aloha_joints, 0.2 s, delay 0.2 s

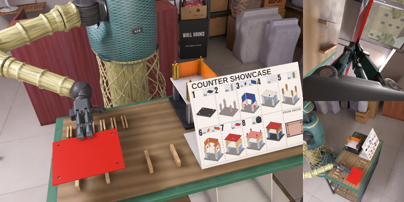R joints 76 76 79 125 -15 60 -166, 755 -414 916, 97 -16 -18, 18 -3 98, 6. Torso joints 611. Camera 1474 -425 1491, -78 29 -56, 39 92 -8
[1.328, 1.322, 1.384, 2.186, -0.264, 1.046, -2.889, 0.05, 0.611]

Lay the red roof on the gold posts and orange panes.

[1.447, 1.362, 1.400, 2.246, -0.141, 0.996, -2.989, 0.00, 0.611]
